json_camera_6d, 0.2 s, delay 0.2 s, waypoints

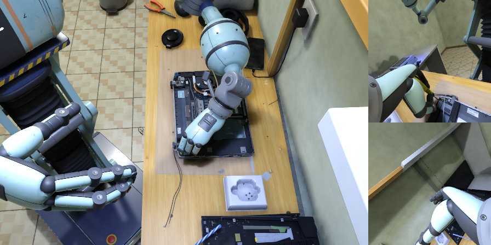R -107 23 369, 68 -37 63, 67 67 -33, 96, tips 15 -12 123, 21 106 124, 4 106 125, -13 107 122. L 12 63 840, -23 53 82, 59 -59 55, 6, tips 17 -31 106, 18 -62 108, 6 -43 74, -10 -40 66. Camera 814, 1 -55 -84
{"right": {"position": [-0.107, 0.023, 0.369], "rotation": [0.299, -0.649, -0.699, 0.666, 0.667, -0.334], "gripper": 0.096, "thumb": [0.015, -0.012, 0.123], "index": [0.021, 0.106, 0.124], "middle": [0.004, 0.106, 0.125], "ring": [-0.013, 0.107, 0.122]}, "left": {"position": [0.012, 0.063, 0.840], "rotation": [-0.776, -0.605, 0.178, 0.588, -0.593, 0.550], "gripper": 0.006, "thumb": [0.017, -0.031, 0.106], "index": [0.018, -0.062, 0.108], "middle": [0.006, -0.043, 0.074], "ring": [-0.010, -0.040, 0.066]}}

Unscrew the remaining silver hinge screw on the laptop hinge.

{"right": {"position": [-0.107, 0.023, 0.369], "rotation": [0.299, -0.650, -0.699, 0.666, 0.667, -0.336], "gripper": 0.096, "thumb": [0.015, -0.012, 0.123], "index": [0.021, 0.106, 0.124], "middle": [0.004, 0.106, 0.125], "ring": [-0.013, 0.107, 0.122]}, "left": {"position": [0.012, 0.064, 0.842], "rotation": [-0.779, -0.602, 0.177, 0.586, -0.597, 0.549], "gripper": 0.000, "thumb": [0.017, -0.035, 0.106], "index": [0.018, -0.057, 0.108], "middle": [0.006, -0.044, 0.073], "ring": [-0.010, -0.040, 0.066]}}
